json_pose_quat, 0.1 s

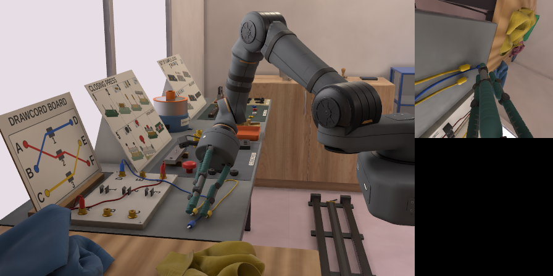R 511 50 39, 15 79 -59, -80 45 39, 25. Base. Camera 297 1024 457, 18 -95 -25, -98 -19 0
{"arm": {"position": [0.511, 0.050, 0.039], "rotation": [0.264, -0.375, 0.811, 0.364], "gripper": 0.025}, "base": [0.000, 0.000, 0.000]}

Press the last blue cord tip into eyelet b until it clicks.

{"arm": {"position": [0.514, 0.061, 0.030], "rotation": [0.264, -0.374, 0.811, 0.363]}}
